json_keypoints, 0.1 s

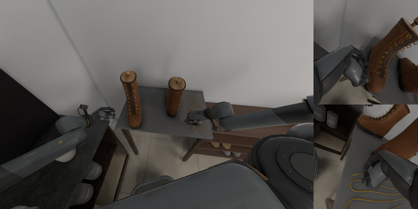R 391 -322 38, 0 -2 -100, 69 73 -1, 0, tips 17 38 108, 24 50 109, 6 45 65, -13 42 58. L 535 119 126, 3 -88 -47, -90 -23 38, 3, tips 17 -33 107, 25 -60 109, 6 -44 75, -13 -40 67. Base. Camera 125 -21 631, 62 -17 -76, -27 -96 0
{"right": {"points": [390.7, -320.3, 158.1, 383.8, -329.5, 38.2, 397.5, -315.0, 38.0], "thumb": [17.0, 38.4, 108.1], "index": [24.2, 49.8, 109.4], "middle": [5.6, 44.8, 65.2], "ring": [-13.4, 42.0, 58.0]}, "left": {"points": [531.0, 224.8, 182.1, 524.6, 116.4, 129.8, 545.0, 121.8, 121.2], "thumb": [17.1, -32.7, 107.4], "index": [25.1, -60.1, 109.0], "middle": [5.6, -43.8, 75.4], "ring": [-13.1, -40.1, 67.1]}, "base": [0.0, 0.0, 0.000]}

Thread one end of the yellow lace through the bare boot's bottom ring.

{"right": {"points": [390.2, -322.3, 162.9, 383.3, -331.5, 43.1, 397.0, -316.9, 42.8], "thumb": [18.0, 43.2, 105.9], "index": [24.2, 45.3, 106.6], "middle": [5.6, 44.4, 65.2], "ring": [-13.2, 41.3, 58.6]}, "left": {"points": [531.0, 225.0, 182.1, 524.6, 116.6, 129.8, 545.0, 121.9, 121.2], "thumb": [17.0, -32.4, 107.5], "index": [24.9, -60.5, 109.3], "middle": [5.6, -43.9, 75.7], "ring": [-13.1, -40.1, 67.4]}}
